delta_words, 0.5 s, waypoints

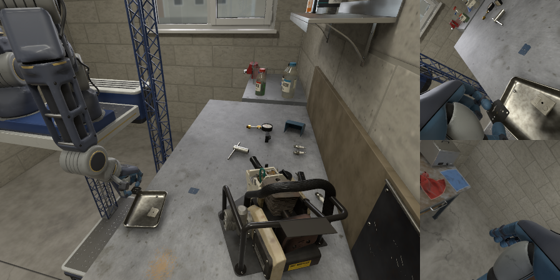R -576 11 389, 0 100 0, -25 0 -97, 81, tips 13 -10 103, 18 89 104, 3 90 105, -11 90 102. L -246 476 499, -1 100 0, -33 -1 -94, 15, tips 14 -20 91, 14 -58 92, 5 -37 56, -8 -35 49. Camera 566, -1 51 86, 100 2 0

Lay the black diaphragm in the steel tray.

R right 0 tipaway 0 L right 6 down 44 away 10 close 14t500497499i500505498m500500500r500500500
